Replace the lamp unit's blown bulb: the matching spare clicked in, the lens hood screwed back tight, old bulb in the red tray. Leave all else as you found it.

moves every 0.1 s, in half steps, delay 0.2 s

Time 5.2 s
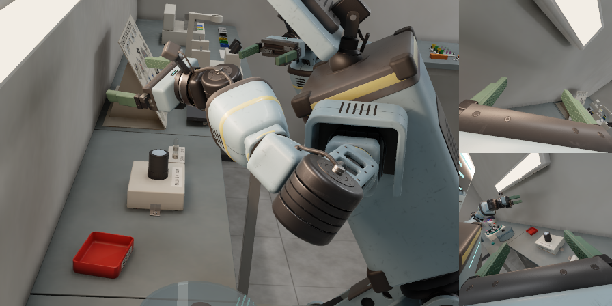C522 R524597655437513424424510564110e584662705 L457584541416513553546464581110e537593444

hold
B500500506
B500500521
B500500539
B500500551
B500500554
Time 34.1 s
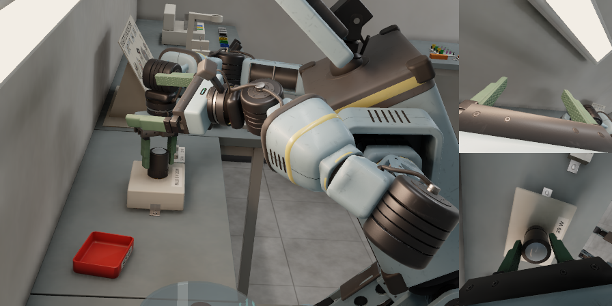C522 R468653597500600500589500546054e504610664 L468584512407513534528464589110e566593434

R500500500500572500500
R500500500500528500500
hold
R500500500500500500474
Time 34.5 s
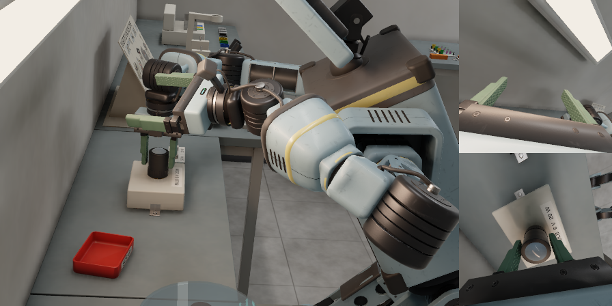C522 R468653597500600500599500485054e504610664 L468584512407513534528464589110e566593434

hold
hold
hold
R500500500500498500500
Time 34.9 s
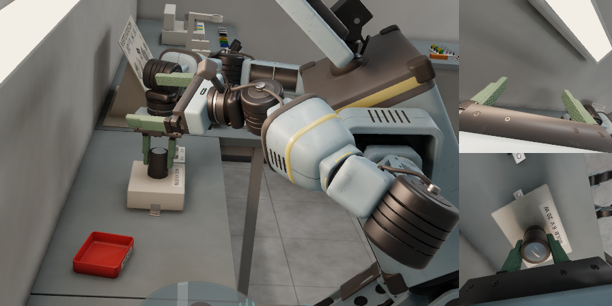C522 R468653597500600500599500484046e504610664 L468584512407512534528464589110e566593434

R500500500500466500500
R500500500500428500500
R498500499500408500500
R498498499500402500500
R498498499500402500500
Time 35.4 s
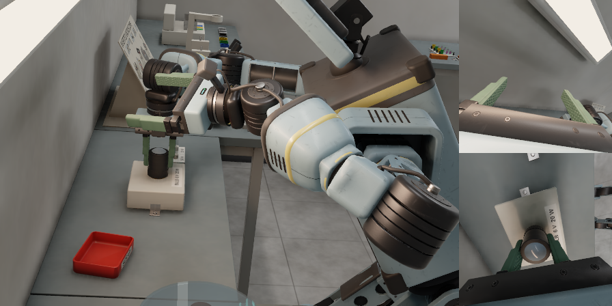C522 R468653597500600500599500511046e504610664 L468584512407512534528464589110e566593434

R498498499500402500500
R498498499500402500500
R498498499500402500500
R498496499500404500500
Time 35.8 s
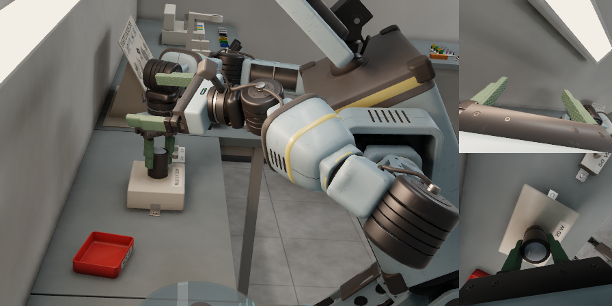C522 R468653597500600500566500575046e504610664 L468584512407512534528464589110e566593434

R498496499500404500500
R498496499500402500500e499490498
R498496499500402500500
R498496499500402500500
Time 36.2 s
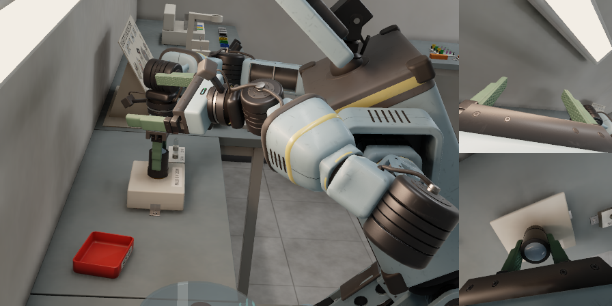C522 R468653597500600500489500599046e504609665 L468584512407513534528464589110e566593434

R498494499500402500500
R499494498500402500500
R499494498500406500500
R499494498500436500500
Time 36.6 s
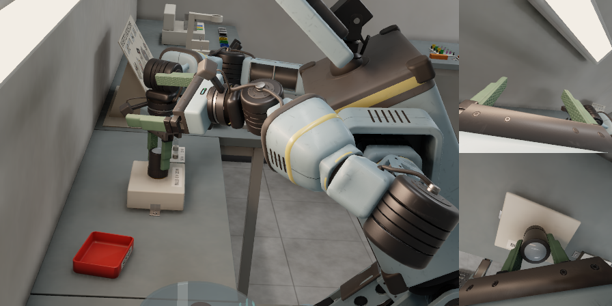C522 R468653597500600500431500573046e504609665 L468584512407513534528464589110e566593434

R499498498500474500500
R500500500
hold
hold
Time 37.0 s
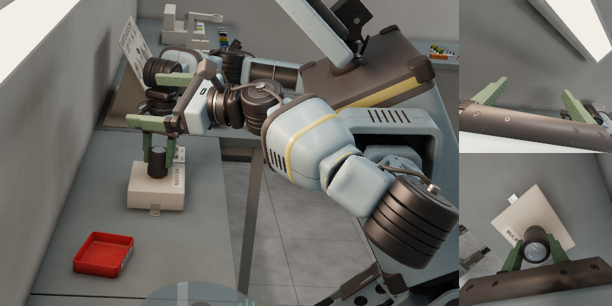C522 R468653596500600500406500533046e504609664 L468584512407512534528464589110e566593434

hold
R500486500500504500500
R500472500500510500500
R501450498500518500500
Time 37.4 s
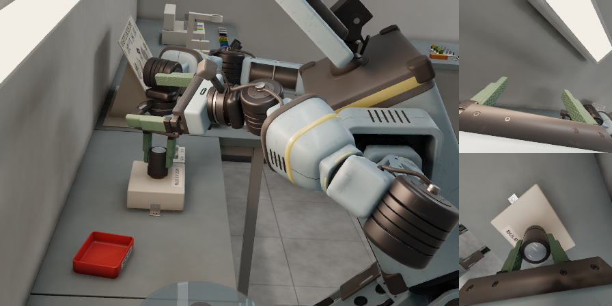C522 R468652597500600500406500533046e504609664 L468584512407513534528464589110e566593434

R505438491500526500500e499450489
R514450471500528500500e498446479
R525474447500528500500e495464465
R533500426500530500500
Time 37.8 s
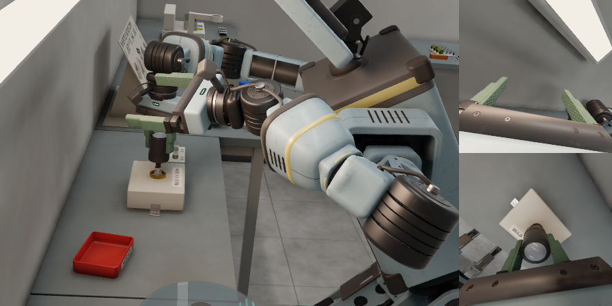C522 R469642595500600500412500548046e504602663 L468584512407513534528464589110e566593434

R539518411500530500500
R543526406500528500500
R542526408500528500500
R538532415500528500500
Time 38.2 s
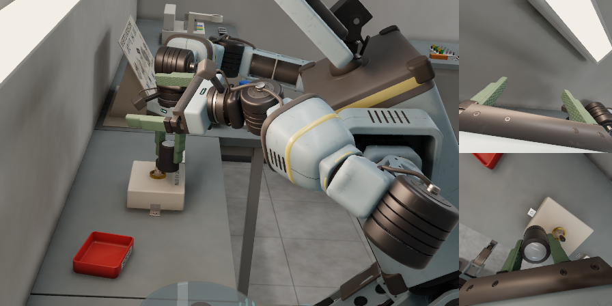C522 R477642578500600500425500566046e502598653 L468584512407513534528464589110e566593434

R533542426500528500500
R522564450498528499500
R511582476498526499500
R504580493498520499500
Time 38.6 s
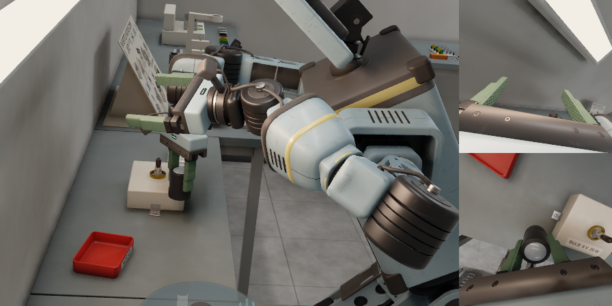C522 R485651561500600501441500580046e501601637 L468584512407513534528464589110e566593434

R501562498499512502500
R500538500499506502500
R500518500500502500500
hold
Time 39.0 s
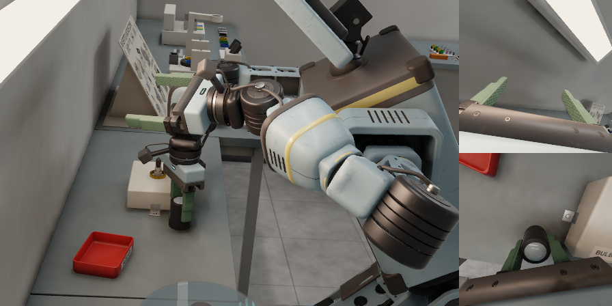C522 R485666559500600500452500588046e501610635 L468584512407513534528464589110e566593434

hold
hold
R500502500500500500520
hold
hold
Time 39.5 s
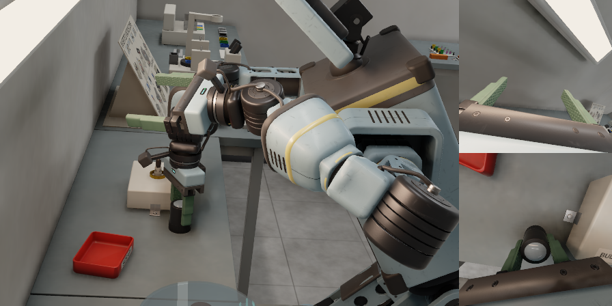C522 R485667559500600500452500588046e501611635 L468584512407512534528464589110e566593434

hold
R500494500
R500486500499502504500
R498468499497502510500
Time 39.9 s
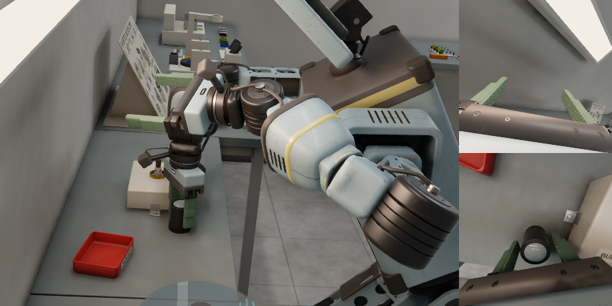C522 R485667559500600500452500588066e501611635 L468584512407513534528464589110e566593434

R496448499494504515500
R493434502493506519500
R489428509491508525500
R485438523491508526466
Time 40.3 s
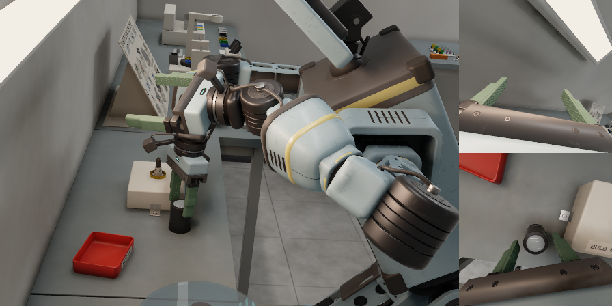C522 R485657559489599496455499589066e501604638 L468584512407512534528464589110e566593434

R481458538488508528500
R477476552488508530500
R473488565487510532500
R472494571487510532500
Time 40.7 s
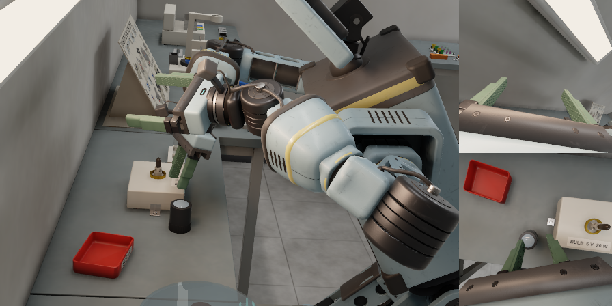C522 R481647565471595490460498592038e501599646 L468584512407512534528464589110e566593434

R470496571489510530500e519502582
R470496571489510530500e523504581
R472494571487510532500e528506578
R475496566490508528500
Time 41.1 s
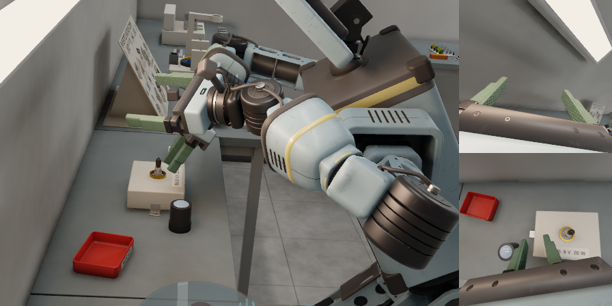C522 R475646580448584485468498595032e504599664 L468584512407512534528464589110e566593434

R478494556491508525500
R484496543493506519500
R490498528494504513500
R494500515
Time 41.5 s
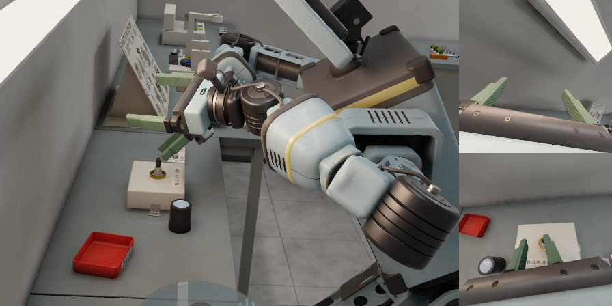C522 R470644594431570482475500597032e510601680 L468584512407512534528464589110e566593434

R498500506499500502500
hold
hold
hold
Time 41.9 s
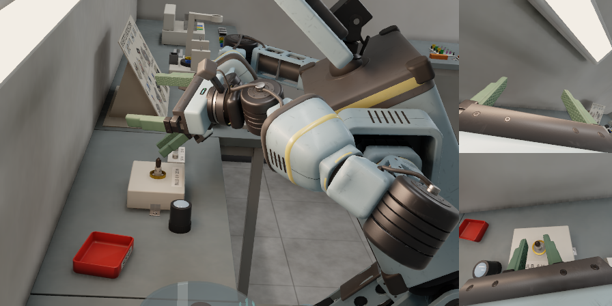C522 R469644597428566481475500597032e512603684 L468584512407512534528464589110e566593434

hold
R496506499
R494516498
R492528498
R490538497
R492538498e497518495
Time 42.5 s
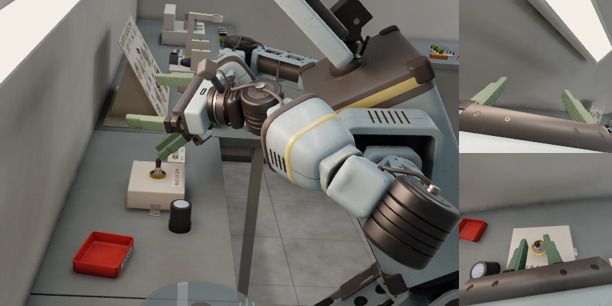C522 R468647597428567482476500597032e512604684 L468584512407513534528464589110e566593434

R494532498e498514493
R496522499e499510498
R500512500
R500504500
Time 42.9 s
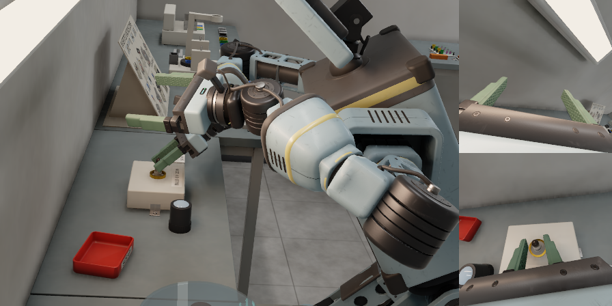C522 R466654596428567482476500597032e512608683 L468584512407512534528464589110e566593434

R500502500
R500500500500500500468
hold
hold
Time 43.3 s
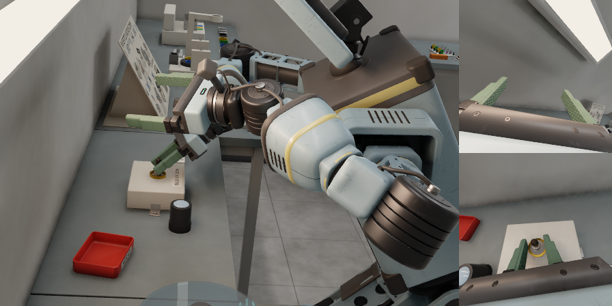C522 R466655596428567482476500597031e512609683 L468584512407513534528464589110e566593434

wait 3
R500496500
R500492500499500502500
R500482500499500504500
R500468500
R501446498
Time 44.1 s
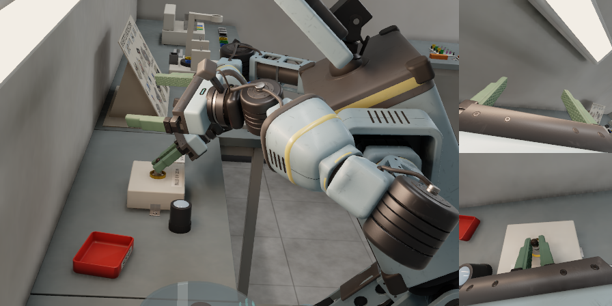C522 R466655596428567482475500597015e512609683 L468584512407513534528464589110e566593434

R500450492501500498500
R491462464501496498500e484472467
R485480436501492498500e473482447
R482496414500490500500e467496431
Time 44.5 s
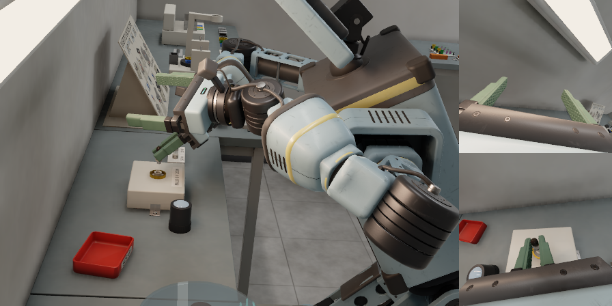C522 R466646596427566481475500597015e512605683 L468584512407512534528464589110e566593434

R479502403499488502500e468500421
R479504398499488504500e472502415
R479506398499488504500
R479508398499488502500
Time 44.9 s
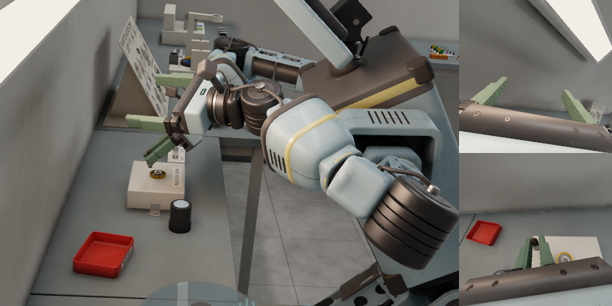C522 R462644578429566476469500595015e505603668 L468584512407513534528464589110e566593434

R479506398499488502500
R479506398498486501500e492508419
R479506398497486503500e496504416
R479506398499488504500
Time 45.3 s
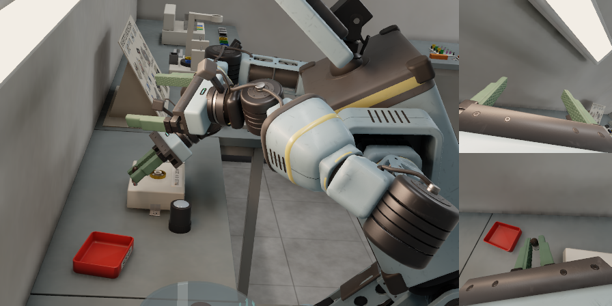C522 R457645555430565470460500592015e501605649 L468584512407513534528464589110e566593434

R479508398499488504500
R480518407499490502500
R483528420499492502500
R486532444
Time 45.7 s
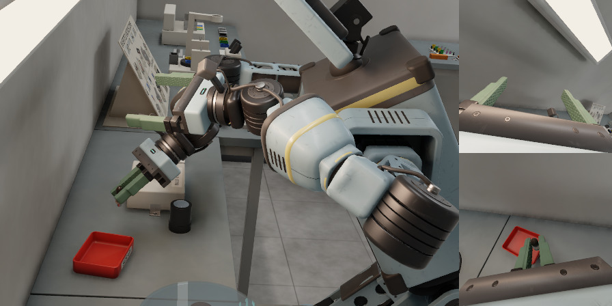C522 R453646533432563463452500588015e501607630 L468584512407513534528464589110e566593434

R491532466
R496520484
hold
hold
